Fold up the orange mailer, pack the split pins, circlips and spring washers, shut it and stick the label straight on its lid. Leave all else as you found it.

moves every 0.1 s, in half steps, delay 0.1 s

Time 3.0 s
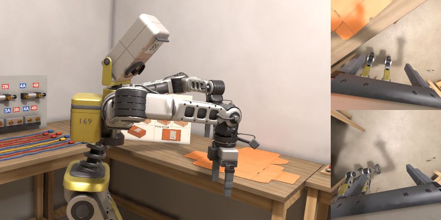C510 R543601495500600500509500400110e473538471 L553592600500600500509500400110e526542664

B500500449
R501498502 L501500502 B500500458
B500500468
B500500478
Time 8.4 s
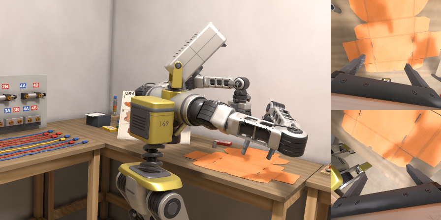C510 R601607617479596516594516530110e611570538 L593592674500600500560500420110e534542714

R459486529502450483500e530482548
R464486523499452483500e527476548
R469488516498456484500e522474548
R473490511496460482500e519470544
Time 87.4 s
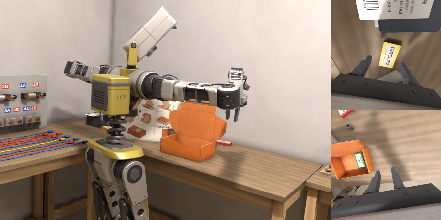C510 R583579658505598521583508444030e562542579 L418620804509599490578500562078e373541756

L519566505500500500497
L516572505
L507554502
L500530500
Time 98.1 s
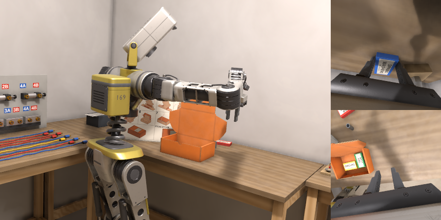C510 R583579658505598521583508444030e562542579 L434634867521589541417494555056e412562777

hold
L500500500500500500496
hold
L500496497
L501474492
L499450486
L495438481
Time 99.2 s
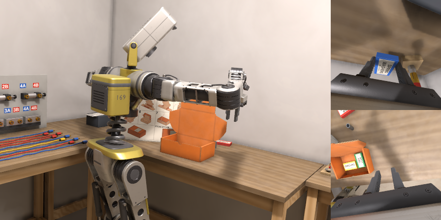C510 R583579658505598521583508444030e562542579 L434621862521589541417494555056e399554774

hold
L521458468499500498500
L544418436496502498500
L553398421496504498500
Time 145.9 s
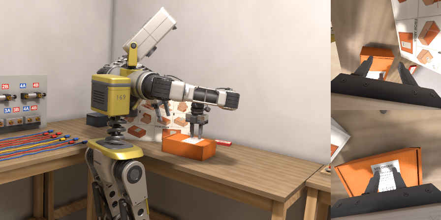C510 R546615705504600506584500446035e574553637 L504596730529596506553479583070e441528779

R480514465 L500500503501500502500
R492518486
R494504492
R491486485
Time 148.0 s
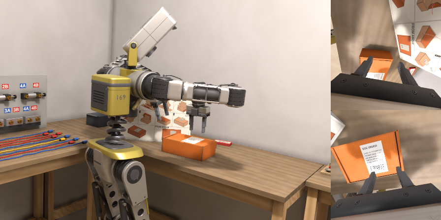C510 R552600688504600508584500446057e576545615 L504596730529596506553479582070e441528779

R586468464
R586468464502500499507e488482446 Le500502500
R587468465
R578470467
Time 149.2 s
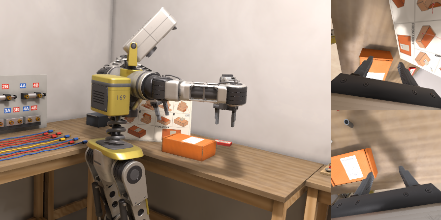C510 R579589676506599509584500446071e572542600 L504596730529596506553479582070e441528779

hold
hold
hold
hold
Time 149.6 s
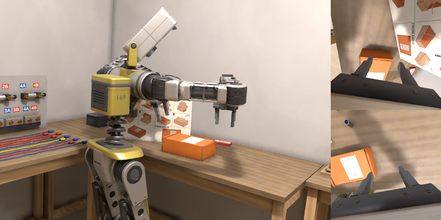C510 R579589676506599509584500446071e572542600 L504596730529596506553479582070e441528779

hold
hold
hold
hold
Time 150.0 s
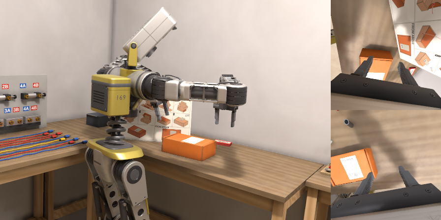C510 R579589677506599509584500446071e572542600 L504596730529596506553479582070e441528779

done
